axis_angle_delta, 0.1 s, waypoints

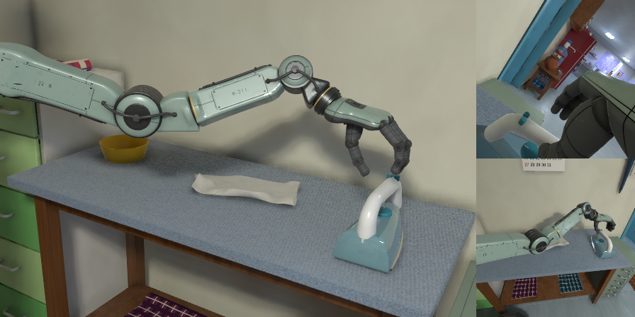R 482 -804 178, 2 -34 -94, 5 -94 34, 55, tips 20 20 148, 27 93 150, 5 93 150, -16 94 146. Camera -582 -1088 560, 81 48 -33, 52 -85 2

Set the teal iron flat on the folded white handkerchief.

position: 0.0 -0.5 -1.4; rotation: 0.20 0.13 0.97 2.0; gripper: 5.4; thumb: -0.1 0.0 0.0; index: 0.0 0.0 0.0; ring: 0.0 0.0 0.0
